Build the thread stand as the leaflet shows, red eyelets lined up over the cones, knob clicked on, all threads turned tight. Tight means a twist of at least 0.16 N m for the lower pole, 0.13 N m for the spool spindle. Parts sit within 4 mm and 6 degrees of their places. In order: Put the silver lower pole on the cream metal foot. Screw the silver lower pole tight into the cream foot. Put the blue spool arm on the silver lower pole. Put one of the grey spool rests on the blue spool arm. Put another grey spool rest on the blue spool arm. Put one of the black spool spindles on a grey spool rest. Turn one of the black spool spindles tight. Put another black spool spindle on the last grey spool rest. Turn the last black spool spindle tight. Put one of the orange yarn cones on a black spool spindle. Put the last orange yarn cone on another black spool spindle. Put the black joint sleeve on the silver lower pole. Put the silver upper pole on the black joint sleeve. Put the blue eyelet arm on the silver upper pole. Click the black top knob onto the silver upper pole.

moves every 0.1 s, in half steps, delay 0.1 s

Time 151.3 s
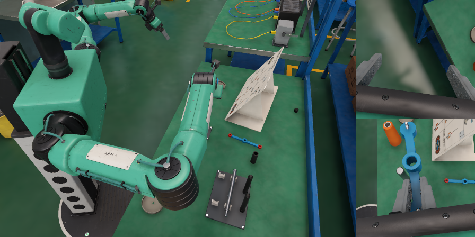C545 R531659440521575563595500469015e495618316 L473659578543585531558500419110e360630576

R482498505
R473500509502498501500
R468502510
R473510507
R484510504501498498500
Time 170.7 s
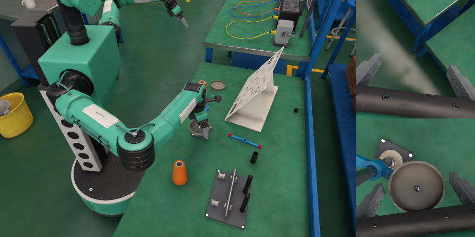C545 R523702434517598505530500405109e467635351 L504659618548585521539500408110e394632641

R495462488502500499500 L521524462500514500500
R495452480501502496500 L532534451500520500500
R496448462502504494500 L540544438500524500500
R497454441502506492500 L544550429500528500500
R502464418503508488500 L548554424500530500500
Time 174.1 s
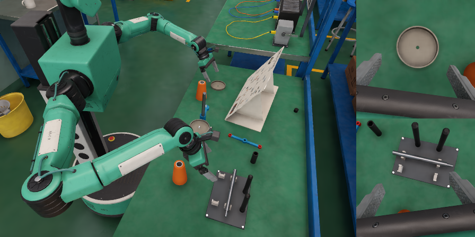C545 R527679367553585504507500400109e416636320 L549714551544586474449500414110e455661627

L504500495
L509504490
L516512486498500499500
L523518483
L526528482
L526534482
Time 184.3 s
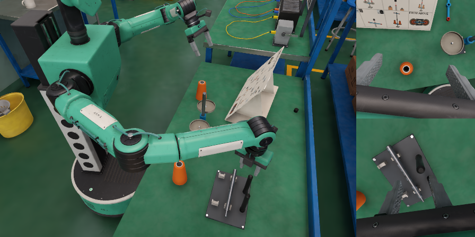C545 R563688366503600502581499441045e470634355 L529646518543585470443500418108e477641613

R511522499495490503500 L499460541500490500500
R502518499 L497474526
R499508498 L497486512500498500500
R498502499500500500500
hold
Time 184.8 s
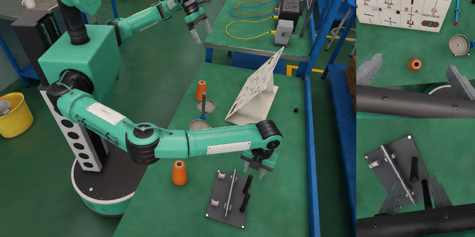C545 R565693366500600500584500446045e472636358 L529639526545585472448500415108e474639615

hold
hold
hold
hold
L497498497
hold
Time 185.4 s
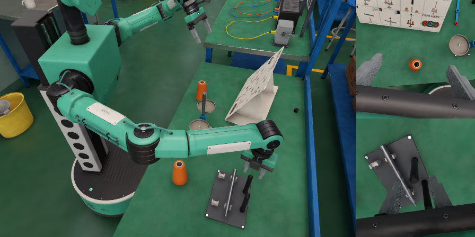C545 R565693366500600500585500447045e472636358 L529639526545585472448500415108e474639615

hold
hold
R496504499
R496514499
R494526500
R494534500
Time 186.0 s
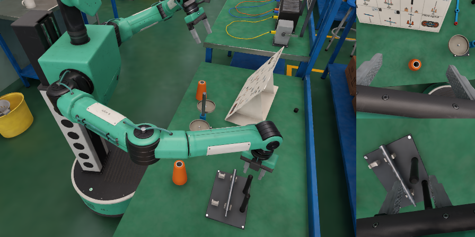C545 R565695366500600500584500447045e472637357 L529639526545585472448500415108e474639615

R494536500
R496532499501500498500
R496524499
R496514501
R498506501
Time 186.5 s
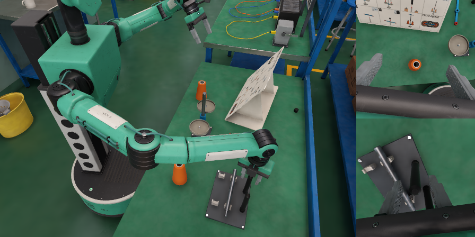C545 R565704366501600500584500446045e472641357 L529639526545585472448500415108e474639615

hold
hold
hold
R498496501500500500460
R498496501500500500460
R498498501500500500464
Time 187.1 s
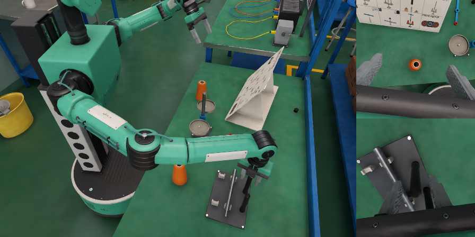C545 R565704366500600500584500447025e472641357 L529639526545585472448500415108e474639615

hold
hold
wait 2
R496490501
R498478501
R497466512
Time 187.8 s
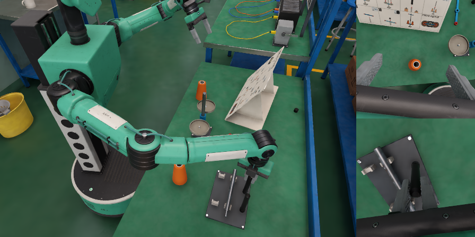C545 R564703366501600500584499446017e471640356 L529639526545585472448500415108e474639615

R497458526500496500500
R495454548500492500500
R496456569500490500500
R496462590500488500500
R495468602502486501500e520482532
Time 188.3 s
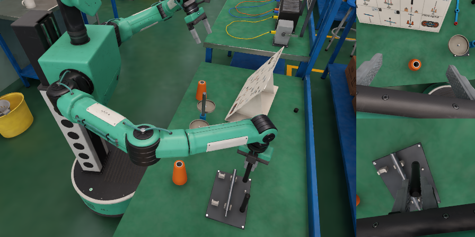C545 R564693378501600500588499452017e473635359 L529639526545585472448500415108e474639615

R493470608502484501500e526478540
R494470606500484500500e524484542
R493470608500484500500e527490547
R492470606500484500500e529488552
R482472603500484500500
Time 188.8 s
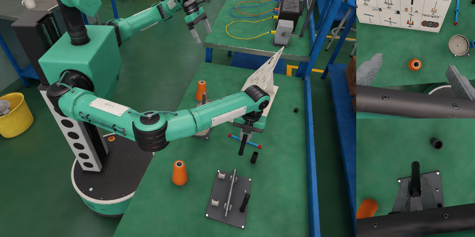C545 R563685407500600500594500465017e479630369 L529639526545585472448500415108e475639615

R473470600500484500500
R461470597502484501500
R452470593502484501500
R443472588500484500500
R438472589500484500500
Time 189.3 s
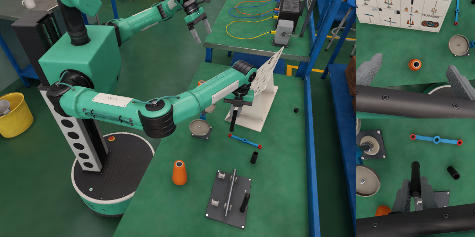C545 R554678434500600500598500480017e482625376 L529639526545585472448500415108e475639615

R437470588500484500500
R439472587502484501500
R442476584502486501500
R447480575499488502500e510482538
R457488561499488502500
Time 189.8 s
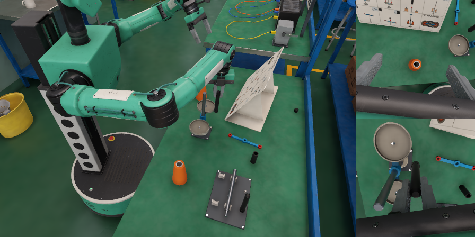C545 R539671458500600500600500494017e484620384 L529639526545585472448500415108e475639615

R468498543502492501500
R482504522502496501500
R492506508
R496504501
hold
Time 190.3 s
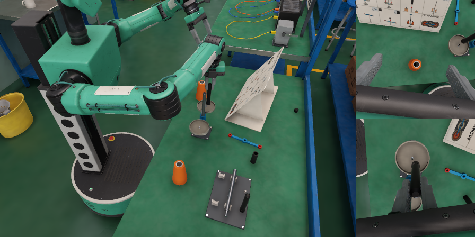C545 R533672466500600500600500499017e485620387 L529639526545585472448500415108e475639615

hold
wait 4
R497498497
hold
hold
R499498498
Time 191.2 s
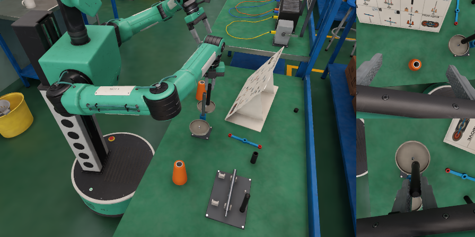C545 R533672466500600500600500499017e485620387 L529639526545585472448500415108e475639615

hold
R496500501
R495502503
R495502505
R494502507
R494504507501500498500
R494504507
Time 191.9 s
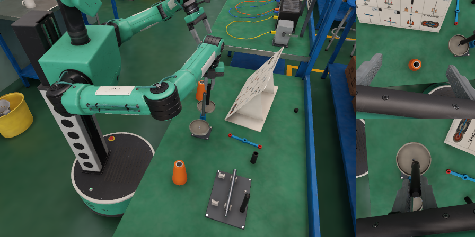C545 R532673468500600500600500499017e485621388 L529639526545585472448500415108e475639615

R495504505
R495504505
R496506501
R496506499
R499508498
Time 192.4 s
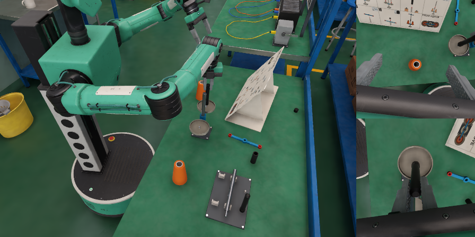C545 R532675469500600500600500499017e486621388 L529639526545585472448500415108e475639615

R499508498
R498508499
R496508499
R497508497
R499508498
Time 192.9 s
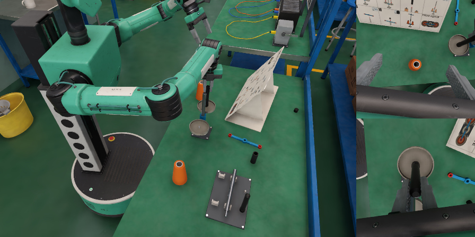C545 R532677469500600500600500499017e486623388 L529639526545585472448500415108e475639615

R499506498
R499510498
R499498498
hold
hold
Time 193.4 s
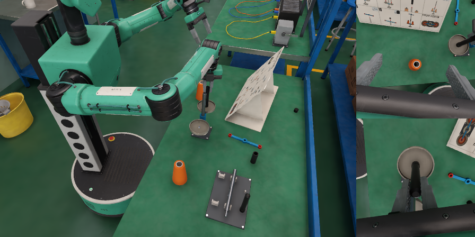C545 R532678469500600500600500499017e486623388 L529639526545585472448500415108e475639615

hold
hold
hold
R496500499500544500507
R496500499500588500500
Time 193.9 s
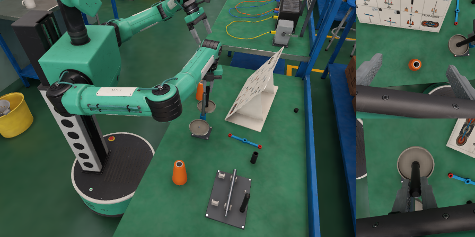C545 R532678469500600500600500495017e486623388 L529639526545585472448500415108e475639615

R497500497500606500500
R499498498501608498500
R499500498501608498500
R498500499500608500500e496480505
R498500499500606500500
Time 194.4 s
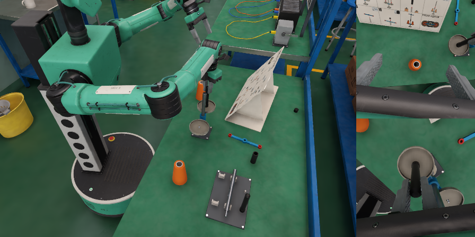C545 R532678469500600500551500414017e485619389 L529639526545585472448500415108e475639615

R499498498501606498500
R497498497501608498500
R496498499501608498500
R498500499500606500500
R498500499500606500500
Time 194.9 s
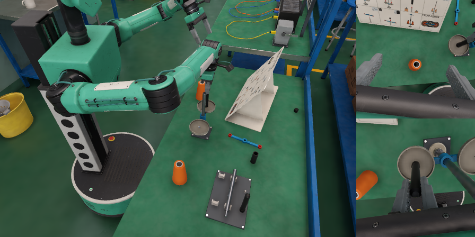C545 R532678469501600500455500411017e484614390 L529639526545585472448500415108e475639615

R498498499501608498500
R496498499501608498500
R498498499501608498500e495478511
R498498499500600500500
R498498499500562500500
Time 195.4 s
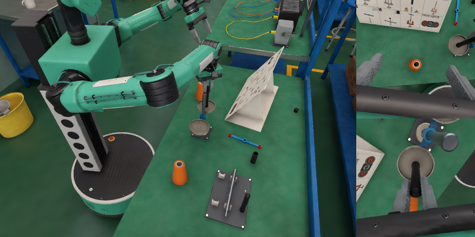C545 R532678469501600499401501489017e483608392 L529639526545585472448500415108e475639615

R499498498502522499500
hold
hold
R498498499500500500510
hold
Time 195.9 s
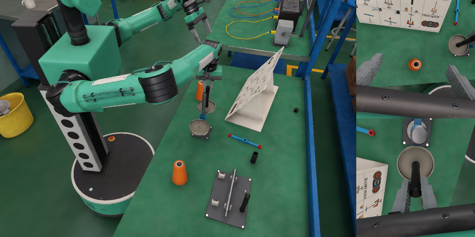C545 R532678469501600500400501508017e483608392 L529639526545585472448500415108e475639615

hold
hold
R497498497500492500500
R498498499500454500500
R498498499500412500500
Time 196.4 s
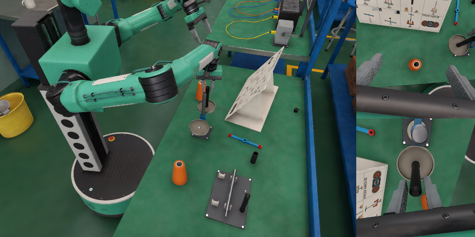C545 R532678469500600500400500501027e483609391 L529639526545585472448500415108e475639615

R499498498500392500500
R497500497500390500500
R499498498500390500500
R498498499499388502500
R498498499500388500500
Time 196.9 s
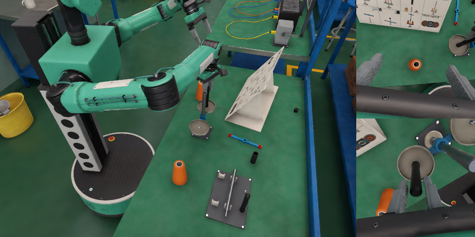C545 R532678469501600500444500417027e484615390 L529639526545585472448500415108e475639615

R496500499500388500500e504516499
R499498498500388500500
R498498499499390502500
R496498499499390502500
R498498499502388501500
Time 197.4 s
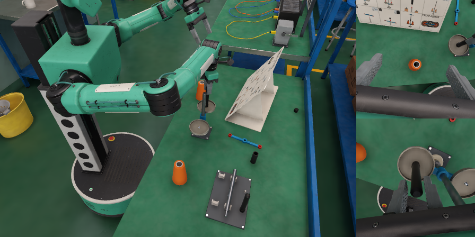C545 R532678469500600499544499410027e485620389 L529639526545585472448500415108e475639615

R499498498502388501500
R497498497500390500500
R499498498500390500500
R498498499500388500500e503510503
R499500498500388500500
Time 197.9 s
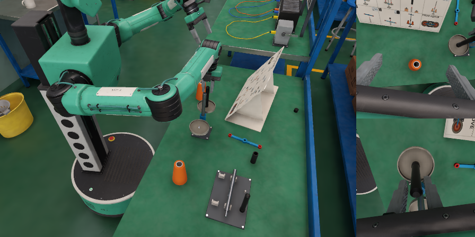C545 R532678469500600500600500492027e486624388 L529639526545585472448500415108e475639615

R497498497500388500500
R497498497499390502500
R498498499499390502500
R498498499500388500500
R498498499500388500500
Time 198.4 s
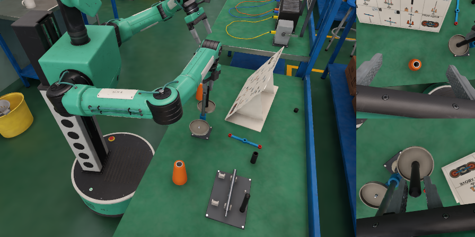C545 R532678469500600500557500582027e487627388 L529639526545585472448500415108e475639615

R499498498500390500500
R498498499500388500500
R496498499500388500500e501504502
R497498497500398500500
R499498498500436500500
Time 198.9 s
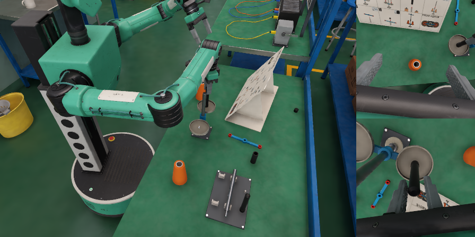C545 R532678469501600500458500591027e487629388 L529639526545585472448500415108e475639615

R499500498500476500500
hold
hold
R498498499500500500487
hold
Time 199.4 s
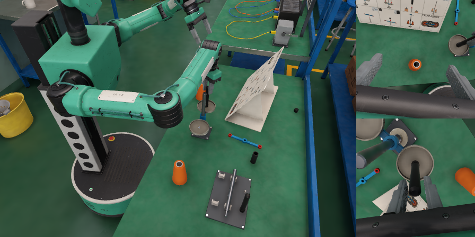C545 R532678469501600500442500581027e487629388 L529639526545585472448500415108e475639615

hold
hold
R497498497500508500500
R497498497500546500500
R497498497500588500500
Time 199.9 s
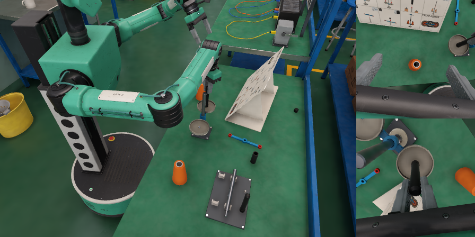C545 R532678469500600500447500585017e487629388 L529639526545585472448500415108e475639615

R498498499500608500500
R498498499500612500500
R498496499501612498500
R496496499501610498500e499484504
R496496499500610500500
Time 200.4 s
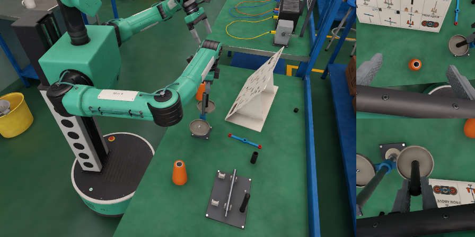C545 R532678469501600500542500591017e487627388 L529639526545585472448500415108e475639615

R498496499500612500500
R498496499501612498500
R498496499501612498500
R498496499501612498500
R498496499502610499500
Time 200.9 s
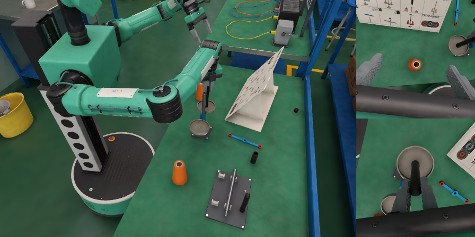C545 R532678469500600499600500509017e486624388 L529639526545585472448500415108e475639615

R498496501502610499500
R498496501501612498500e498482506
R498496501501612498500
R498496499501610498500
R498496499502610499500
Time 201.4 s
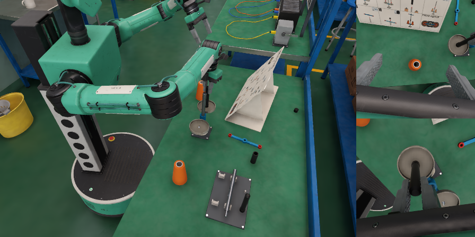C545 R532678469500600499558499419017e485620389 L529639526545585472448500415108e474639615

R498496499501612498500
R498496499501612498500
R498496499501606498500e496482505
R496496499500580500500
R496496499500554500500
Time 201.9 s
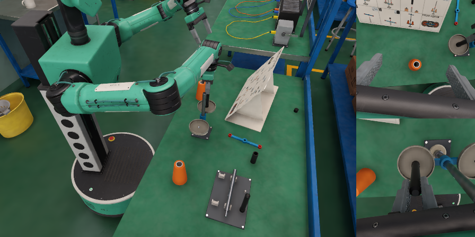C545 R532678469501600500463500407017e485615390 L529639526545585472448500415108e474639615

R499498498500540500500
R499498498500536500500
R496498499500536500500
R496498499500540500500
R496498499500566500500
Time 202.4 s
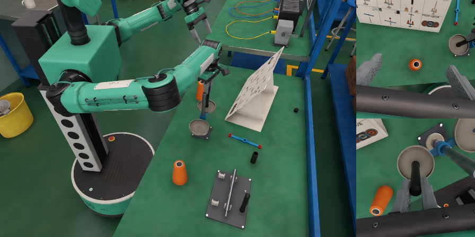C545 R532678469500600500431500427017e484614390 L529639526545585472448500415108e475639615

R499498498501596498500e495478509
R499498498501608498500
R497498497500604500500
R497498497500566500500
R499498498500524500500
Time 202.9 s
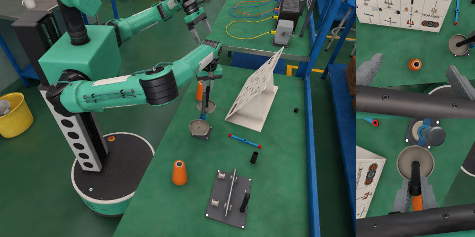C545 R532678469501600500400501503017e483608391 L529639526545585472448500415108e475639615

hold
hold
R497498497500500500510
hold
hold
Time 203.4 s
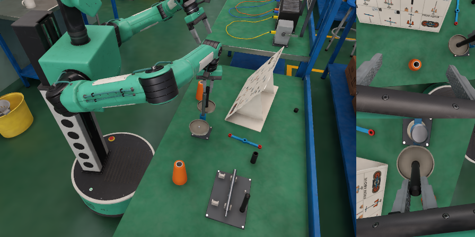C545 R532678469500600500400500508027e483608391 L529639526545585472448500415108e475639615

R498498499
R498498499500492500500
R498498499500452500500
R499498498500412500500
R499498498500392500500
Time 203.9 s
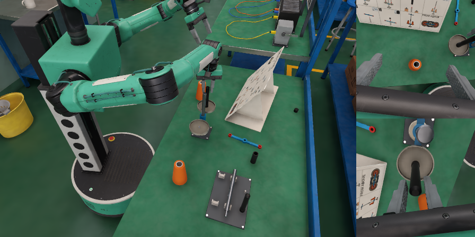C545 R532678469500600500401500484027e483610391 L529639526545585472448500415108e475639615

R498498499500388500500
R496498499500388500500
R496500499500388500500
R499498498500388500500
R499498498499388502500
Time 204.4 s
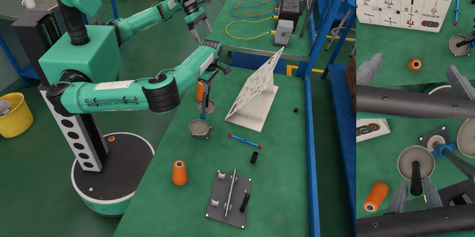C545 R532678469501600500464500407027e485617389 L529639526545585472448500415108e475639615

R498498499500388500500e504518499
R496500499500388500500
R499498498500388500500
R499498498499388502500
R498498499499388502500
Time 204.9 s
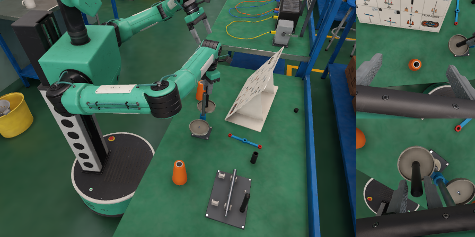C545 R532678469501600500563499422027e486621388 L529639526545585472448500415108e475639615

R498498499500388500500
R498498499502390501500e502510501
R497498497500388500500
R497498497500388500500
R499498498499388502500
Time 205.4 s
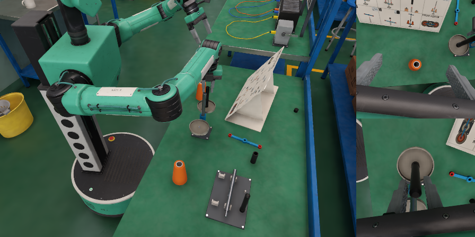C545 R532678469501600500599499516027e486624388 L529639526545585472448500415108e475639615

R499498498499388502500
R498498499500388500500
R496498499500388500500
R498498499500388500500
R499498498500388500500
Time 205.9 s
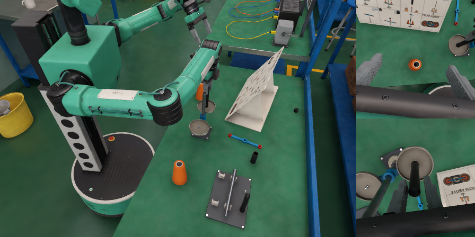C545 R532678469501600500536500593027e487628388 L529639526545585472448500415108e475639615

R499498498499390502500
R498498499499388502500e503506505
R498500499500396500500
R496498499500434500500
R497498497500476500500
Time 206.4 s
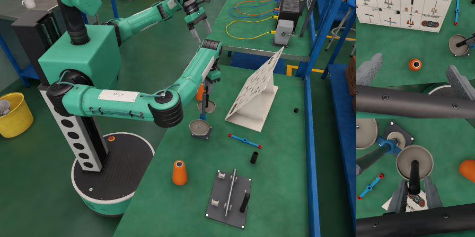C545 R532678469500600500443500582027e487630388 L529639526545585472448500415108e474639615

hold
hold
R498498499500502500487
hold
hold
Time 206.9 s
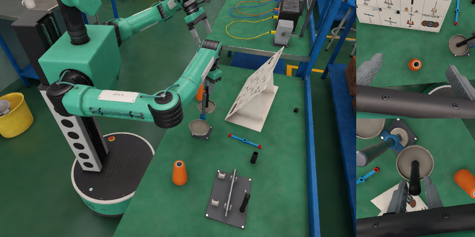C545 R532678469500600500439500580027e487630388 L529639526545585472448500415108e474639615

hold
hold
hold
hold
hold
R497498497501506498500
